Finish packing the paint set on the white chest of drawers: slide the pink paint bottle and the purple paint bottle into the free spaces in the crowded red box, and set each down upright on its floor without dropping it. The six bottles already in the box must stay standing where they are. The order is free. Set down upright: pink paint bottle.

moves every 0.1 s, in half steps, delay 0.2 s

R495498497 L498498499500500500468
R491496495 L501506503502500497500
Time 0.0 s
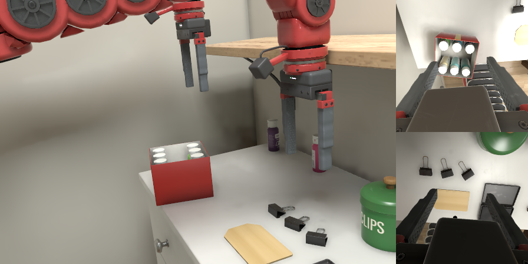C515 R536556397500600500536500407080e489481381 L492532460500600500536500407080e443470458

R481496489 L504520514504500493500
R473498487 L507530520504498489500
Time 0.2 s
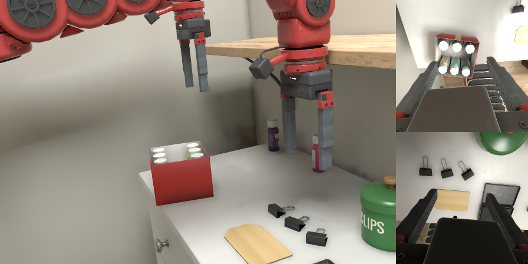C515 R536556397500600500536500407080e489481381 L492532460500600500536500407077e443470459

R471498486 L507532525504498489500
R475496488 L506530522504498489500
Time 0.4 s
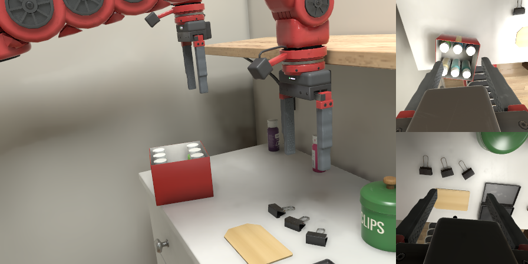C515 R534556397500600500536500407080e486480382 L493535462503600501536500407049e442472459

R479496488 L507528520504500489500
R481498489 L508528518504500489500
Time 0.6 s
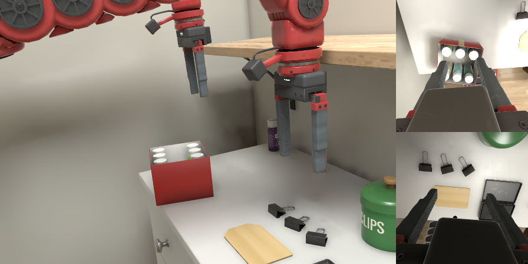C515 R532556396500600500536500407080e484480382 L494537464506600502537500407048e441473460

R481498489 L508528518504500489500
R481498489 L513524517504502489500
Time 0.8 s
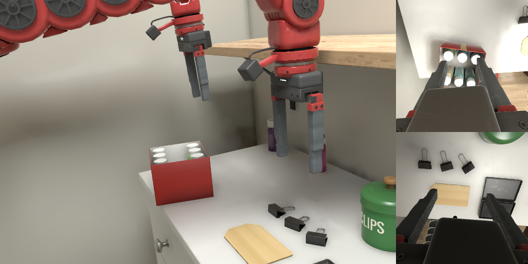C515 R531556395500600500536500407080e483480383 L495540466508600503537500407048e439475460

R481496489 L511524518506500490500
R482498492e493502500 L517530523506500485500e517624454
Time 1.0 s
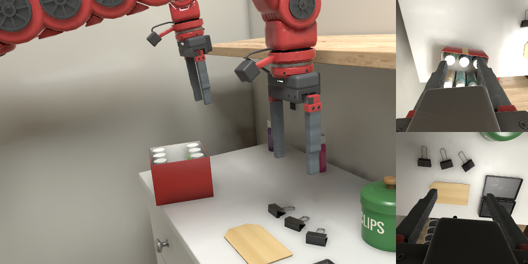C515 R529556394500600500536500407080e481481383 L496542467511599504537500407048e438476461

R483498490e490506501 L523540532507496479500e519650439
R484498491 L525552540508494477500e520658426
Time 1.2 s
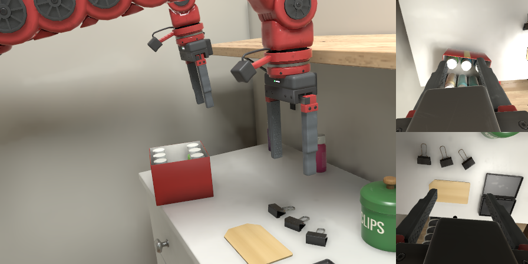C515 R528556394500600500536500407080e480481383 L497544469514599506536501407048e438479460

R485498489 L523572552508490474500e513650429
L537586565513490466500e509644432
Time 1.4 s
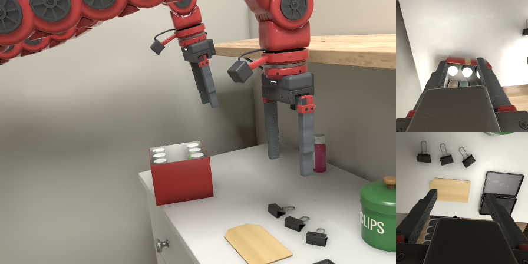C515 R527556393500600500536500407080e478481383 L501544470520598508534500406048e439489456

L561588570519492455500e509640436
L592570573525494445500e509628457
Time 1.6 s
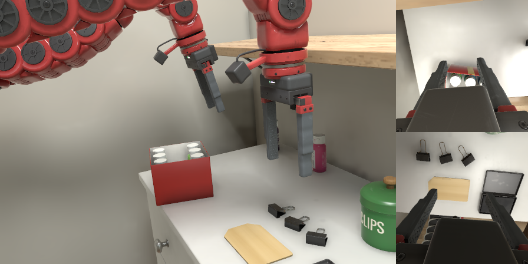C515 R526556393500600500536500407080e477482384 L504551475528595510537499407048e440501451

L612552578529492441500e505612480
L615536589532488440500
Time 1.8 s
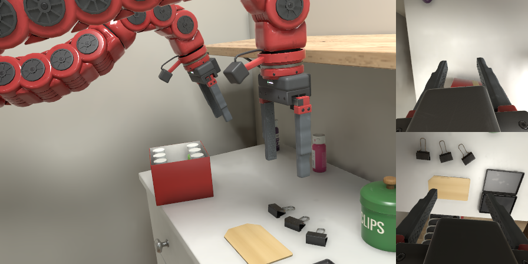C515 R526556393500600500536500407080e477482384 L510557480540590515538498408048e441510447

R497498498 L610520602532480440500
L592508613530474448500
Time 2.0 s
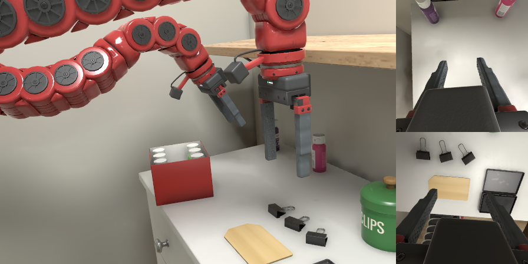C515 R526556393500600500536500407080e477482384 L520562487553582523540499409048e441518448

L572500615527468453500
L548496597520472465500
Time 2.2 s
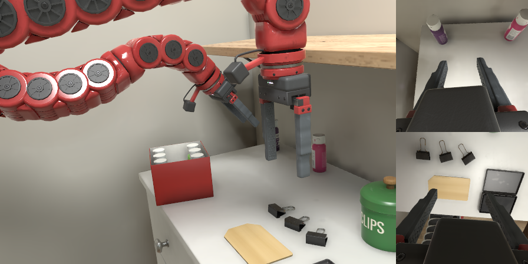C515 R526556393500600500536500407080e477482384 L528563496562571533546501411048e442523451

L532494574515478474500
L516492544510486483500
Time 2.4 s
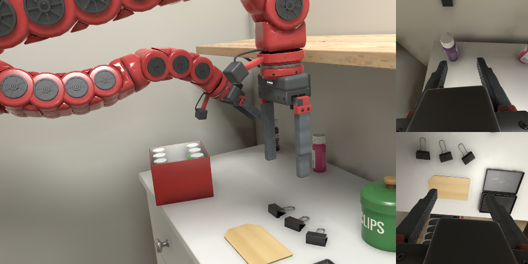C515 R526556393500600500536500407080e477482384 L533564505565563542554501416048e443525454

hold
L499492509
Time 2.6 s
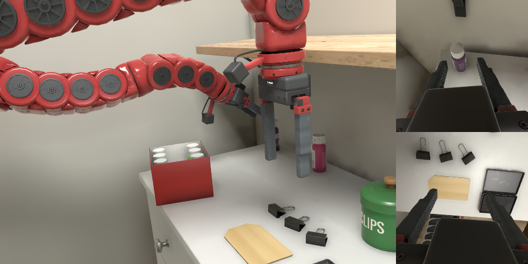C515 R526556393500600500536500407080e477482384 L535563510566558547558501418048e444526455

hold
hold
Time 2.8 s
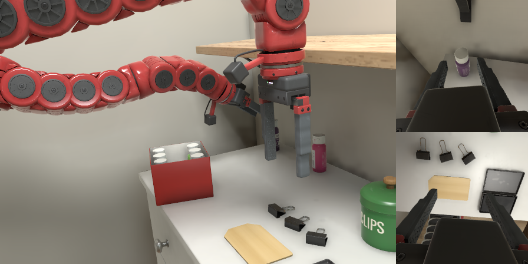C515 R526556393500600500536500407080e477482384 L535563511567556549559500419048e444526455

hold
hold
hold
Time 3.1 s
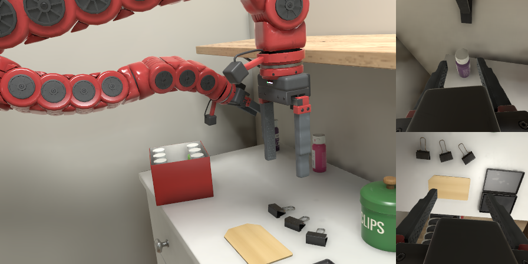C515 R526556393500600500536500407080e477482384 L536563511567556549559500419048e444526455

R496496495 L498496496
L496494495
R496496495
hold
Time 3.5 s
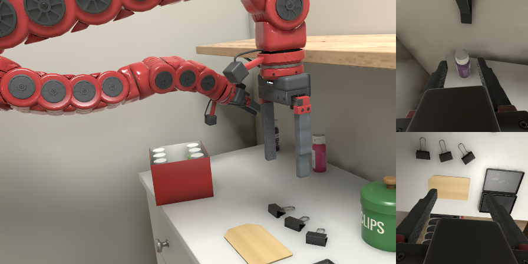C515 R526556392500600500536500407080e477482383 L536563511567556549559500419048e444527455

hold
hold
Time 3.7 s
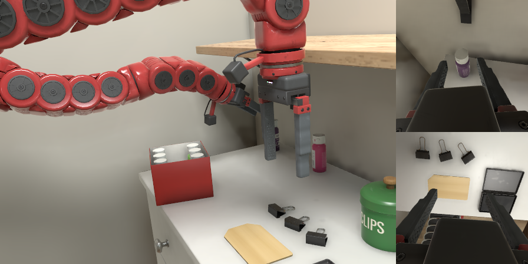C515 R526556392500600500536500407080e477482383 L535563511567556549559500419048e444527455

R497498498
R497504498e504506500 Le503498506
R497514498e504516500 L499494497e504502505
R497526498e505528499 Le504510505
R498536499e505538499 Le507516504
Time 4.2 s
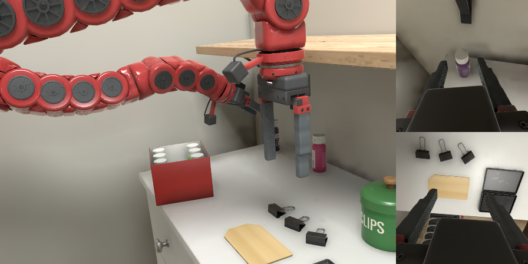C515 R526556392500600500536500407080e477482384 L535563511567556549559500419048e444527455

R498540499e505544499 L498498499e507520504
R498540499e505544499 Le507518504
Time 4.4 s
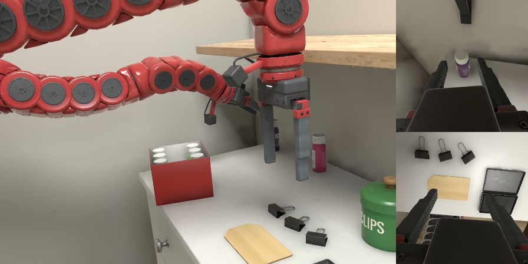C515 R525559392500600500536500407080e477485384 L535562510567556549559500419048e444528455

R497536498e505540499 Le507516504
R498528496e508532498 L498500496
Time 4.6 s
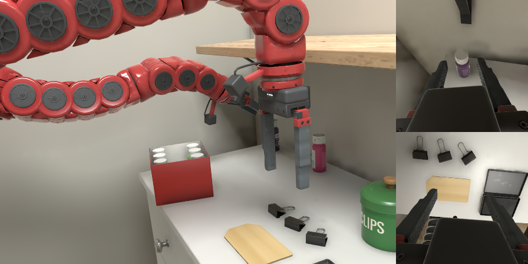C515 R526562392500600500536500407080e477489384 L535562511567556549559500419048e445530455

R497516498
hold
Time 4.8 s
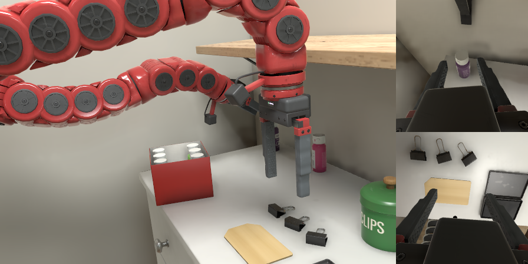C515 R526565392500600500536500407080e477492384 L535562511567556549559500419048e445532455

hold
hold
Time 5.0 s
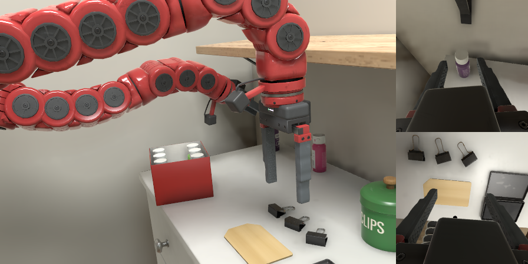C515 R526567392500600500536500407080e477493384 L535563511567556549559500419048e445533455

L502502501
L510508506
L522520515
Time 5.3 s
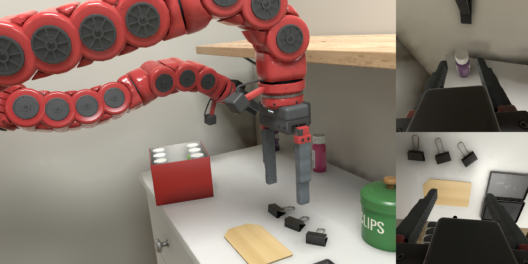C515 R525567392500600500536500407080e477493384 L535563511567556549559500419048e445532455

L529532521
L532532528
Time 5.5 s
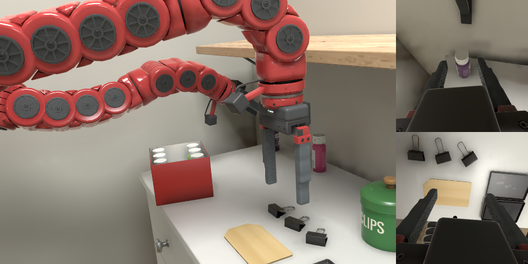C515 R525567392500600500536500407080e477493384 L537564511567556549559500419048e446532456

L531530527
R498498496 L525520521
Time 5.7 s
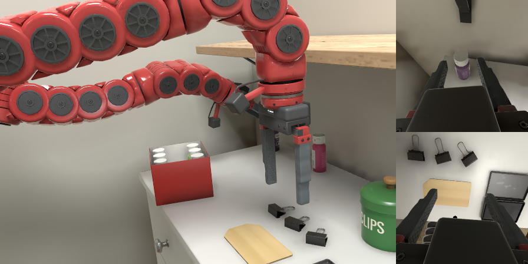C515 R525567392500600500536500407080e477493384 L539567513567556549559501419048e448529459

R498498496 L515512513
hold
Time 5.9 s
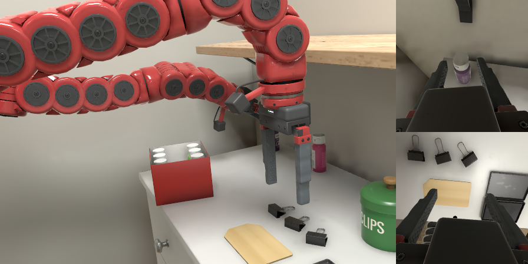C515 R526567392500600500536500407080e476493384 L542570516567556549559501419048e451525462

L501498503498500499500
hold
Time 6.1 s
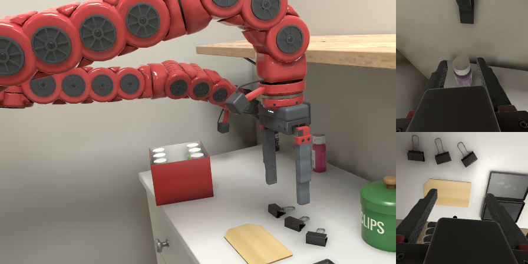C515 R526567392500600500536500407080e476493384 L544571517567556549559501419048e453522463

hold
hold
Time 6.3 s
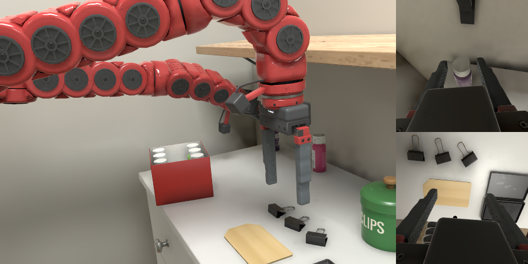C515 R526567392500600500536500407080e477493384 L544571518567556549559500419048e454520463

hold
L493496496500500500474
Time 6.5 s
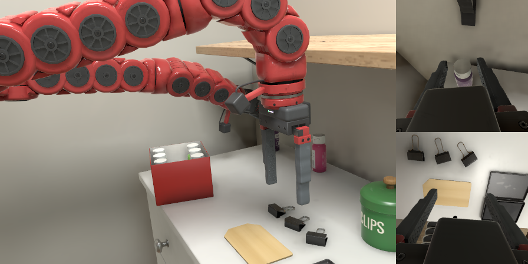C515 R526567392500600500536500407080e477493384 L545571518567556549559500419048e454520463

hold
hold
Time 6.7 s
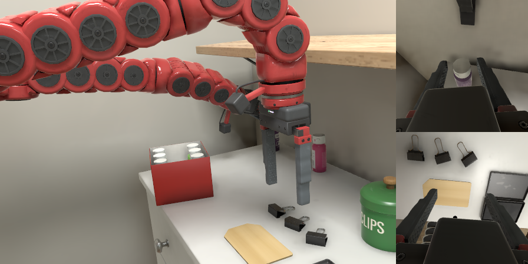C515 R526567392500600500536500407080e477493384 L545571517567556549559500419048e454520463

L494496494
hold
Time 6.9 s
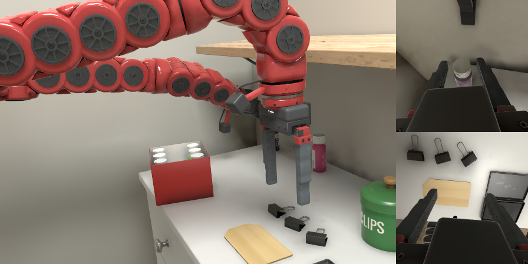C515 R526567392500600500536500407080e477493383 L544571518567556549559500419032e454520463

hold
Le508484498
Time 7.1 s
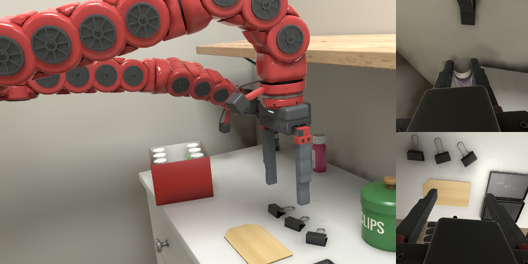C515 R526567392500600500536500407080e477493383 L544571517567556549559500419028e454520463

Le512474500
L495496497500500500490e517466498
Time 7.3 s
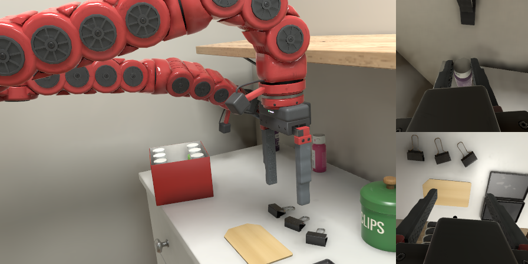C515 R526567392500600500536500407080e477493383 L544571517567556549559500419028e454520463

L493496496e520464498
Le518466492
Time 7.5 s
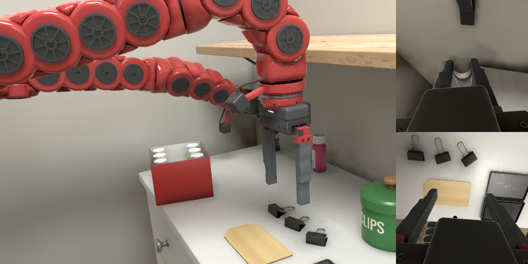C515 R525567392500600500536500407080e477492384 L545571517567556549559500419028e455518463

hold
Le512490486
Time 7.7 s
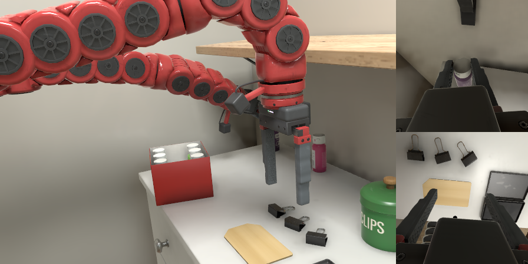C515 R526567392500600500536500407080e477493384 L545571518567556549559499419028e456514463

hold
hold
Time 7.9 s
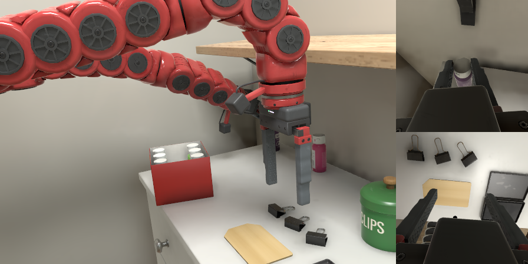C515 R526567392500600500536500407080e477493384 L545571517567556548559499419028e457512462

Le504514489
hold
